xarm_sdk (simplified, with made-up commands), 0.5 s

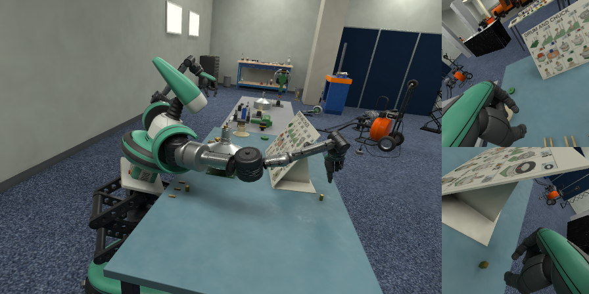R 705 -421 118, 17 -10 -98, 59 81 2, 12, tips 15 28 125, 15 66 125, 6 44 75, -10 40 66, -22 39 60. L 416 302 312, 12 -13 -98, -97 19 -14, 11, tips 15 -28 125, 15 -66 125, 7 -43 74, -10 -40 66, -21 -39 60. Base. Camera -90 -1146 598, 35 86 -37, 93 -35 8
right.set_servo_cartesian([705.5, -420.6, 118.5, 178.9, 11.4, 143.6])
right.set_gripper_position(109)
right.move_thumb(15.1, 27.5, 124.9)
right.move_index(15.2, 65.9, 125.5)
right.move_middle(6.2, 43.7, 74.5)
right.move_ring(-9.9, 40.5, 66.3)
right.move_little(-21.6, 39.2, 60.0)
left.set_servo_cartesian([415.5, 302.1, 312.0, -171.7, -5.8, -102.0])
left.set_gripper_position(99)
left.move_thumb(15.1, -28.3, 124.6)
left.move_index(15.0, -65.6, 125.4)
left.move_middle(6.5, -43.3, 73.9)
left.move_ring(-9.8, -40.1, 66.1)
left.move_little(-21.5, -39.1, 59.5)
base.move(0.0, 0.0, 0.0)

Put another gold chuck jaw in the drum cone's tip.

right.set_servo_cartesian([703.8, -420.0, 56.9, 179.9, 12.2, 146.3])
right.set_gripper_position(114)
right.move_thumb(15.2, 27.6, 124.9)
right.move_index(14.5, 66.0, 125.2)
right.move_middle(6.1, 43.6, 74.7)
right.move_ring(-10.2, 40.8, 66.0)
right.move_little(-21.2, 39.7, 59.7)
left.set_servo_cartesian([415.4, 302.1, 312.3, -171.6, -5.7, -102.0])
left.move_thumb(15.1, -27.6, 124.1)
left.move_index(15.0, -65.6, 125.7)
left.move_middle(6.2, -43.5, 74.1)
left.move_ring(-9.8, -40.0, 65.7)
left.move_little(-21.1, -39.1, 59.4)
base.move(0.2, 0.0, 0.0)
